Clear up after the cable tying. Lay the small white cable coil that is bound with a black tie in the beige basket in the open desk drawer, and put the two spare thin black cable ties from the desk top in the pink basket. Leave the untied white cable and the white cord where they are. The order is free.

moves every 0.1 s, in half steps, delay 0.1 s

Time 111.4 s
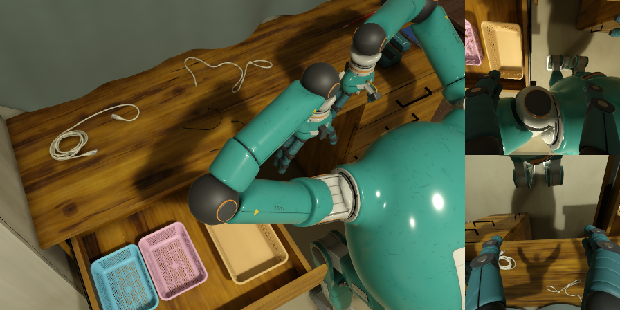C556 R574719435500600500411500454126t500425646i512574647m488574647e621679490 L540704389500600501588499547126t500575645i512426647m488426647e489668339

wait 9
L498502502500498500500t500499500i500501500m500501500
L492508511500484500500t500491500i500509500m500509500
L485514522500470500500t500488500i500512500m500512500
L482516526500464500500t500489500i500511500m500511500
L482516526500462500500t500492500i500511500m500511500
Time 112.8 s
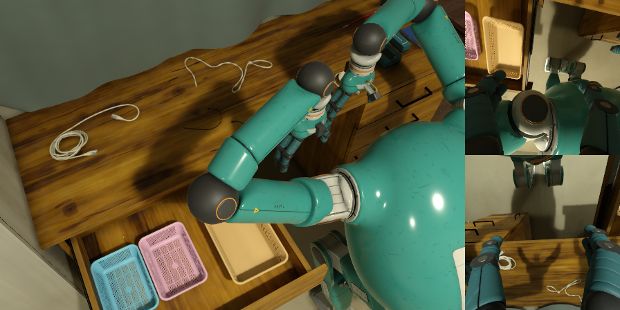C556 R574719435500600500411500454126t500425646i512574647m488574647e621679490 L538706392501600501580499560112t500565646i512436647m488436647e489668339

L482516526500462502500t500493500i500511500m500511500
L482516528500464502500t500494500i500511500m500511500
L482516528502464500500t500494500i500511500m500511500
L482518526502464500500t500494500i500511496m500511496
L482518526500464500500t500493500i500511492m500511492
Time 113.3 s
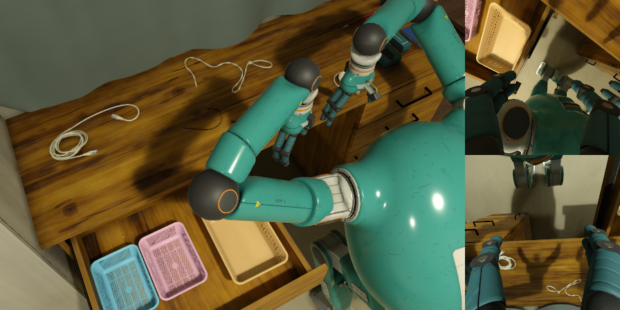C556 R574719435500600500411500454126t500425646i512574647m488574647e621679490 L533711399500600501554499584085t500555646i512453647m488453647e489667340

L482516526500464500500t500492499i500513485m500513485
L482516526500464500500t500491496i500512487m500512487
L482516526500464502500t500491493i500511492m500511492
L482516528502462502500t500491490i500510497m500510497
L482516526502462500500t500487487i500506499m500506499
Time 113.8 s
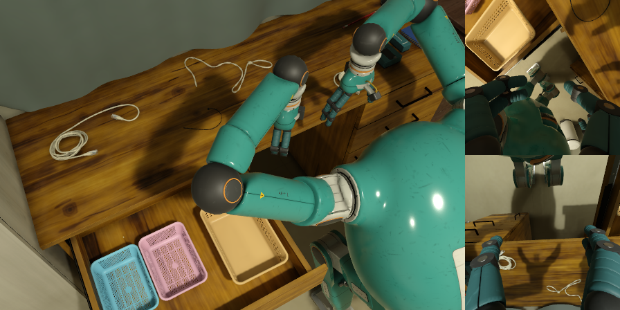C556 R574719435500600500411500454126t500425646i512574647m488574647e621679490 L527715407500600500521500598052t500541641i512472631m488472631e491664342

L482518526500464500500t500489490i500505500m500505500
L482518526500464500500t500492494i500505500m500505500e499496518
L484516528502464502500t500495498e495498519
L484516526502464500500t500495500e497498520
L484516526500464500500t500492501e497498520
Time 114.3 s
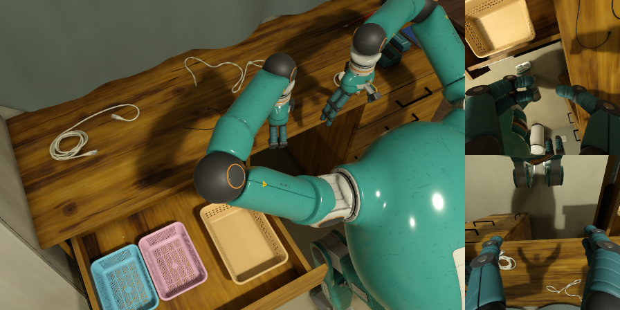C556 R574719435500600500411500454126t500425646i512574647m488574647e621679490 L522720414500600500485500599030t500527629i512480630m488480630e492662346

L484518526500464500500t500495499i500501499m500501499e492502523
L484518526500464500500t500498500i500501500m500501500e492502523
L486518526500464500500t500499499i500502499m500502499e501496522
L488518526502464502500t500496498i500505498m500505498e499500522
L488520526502464502500t500499500i500501500m500501500e496502524
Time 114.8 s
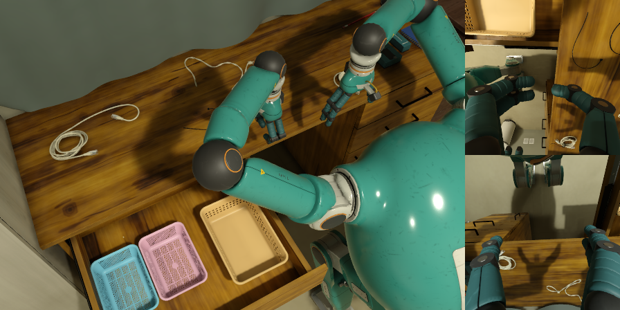C556 R574719435500600500411500454126t500425646i512574647m488574647e621679490 L518725422500600499452501588022t500521629i512482630m488482630e491661352

L486520528502464500500t500500501i500498501m500498501e494504525
L488520528500462500500e496502526
L490520527500462500500e494504525
L490520527502464500500e496504524
L488520526502464500500e494506523
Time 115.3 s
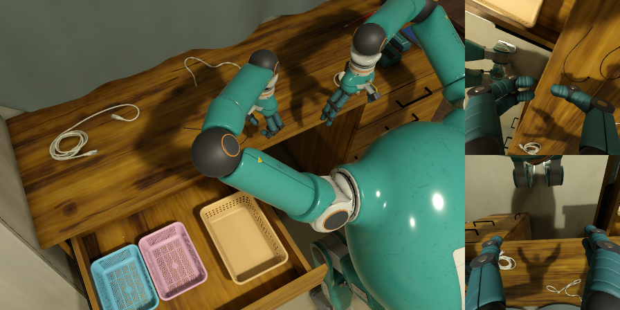C556 R574719435500600500411500454126t500425646i512574647m488574647e621679490 L515731429500600500424500565022t500520629i512481630m488481630e490662360

L490518527500464500500e496506526
L490520527500464500500e494508525
L490520527502464500500e490516527
L490520527502464500500e492514525
L488520526500464500500e496510526
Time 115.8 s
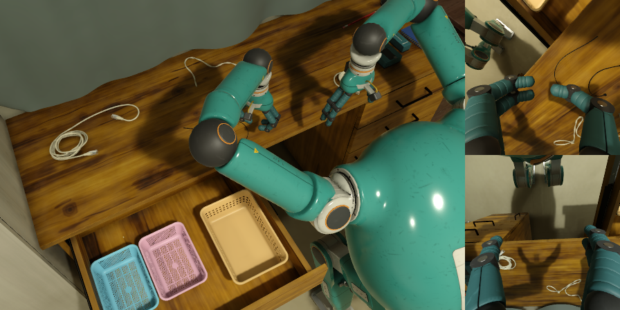C556 R574719435500600500411500454126t500425646i512574647m488574647e621679490 L511736437500600500406500534022t500520629i512481630m488481630e488664367

L490520527500464500500e496510526
L490520527500464500500e494512525
L488520526502464500500e496512526
L488522526502464500500e496512524
L490524523500464502500e496516526
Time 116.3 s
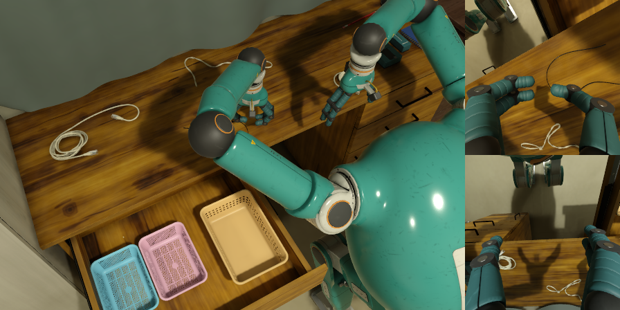C556 R574719435500600500411500454126t500425646i512574647m488574647e621679490 L508742444500600500400500500022t500520629i512481630m488481630e487667374

L493528519500466500500e499512522
L494532515502468500500e497512518
L494532511502472500500e494516515
L497520506500484500500e495514509
hold
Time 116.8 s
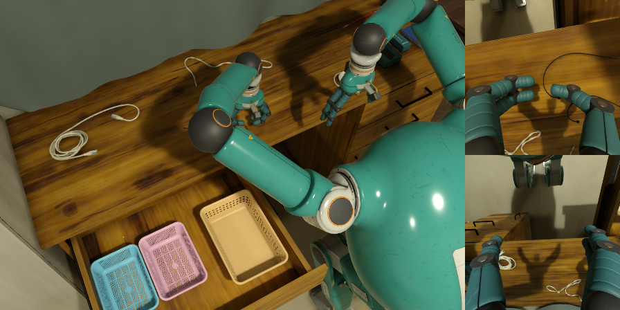C556 R574719435500600500411500454126t500425646i512574647m488574647e621679490 L506750449500600500404500470022t500520629i512481630m488481630e486671380

L500500500
hold
hold
L500504500
L500508500
L498512500
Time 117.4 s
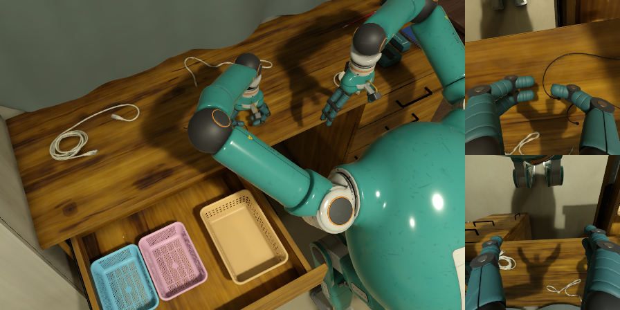C556 R574719435500600500411500454126t500425646i512574647m488574647e621679490 L506750449500600500405500470022t500520629i512481630m488481630e486671381

L498510502
L500510502
L500510500502500500500
L500510500
L500510500
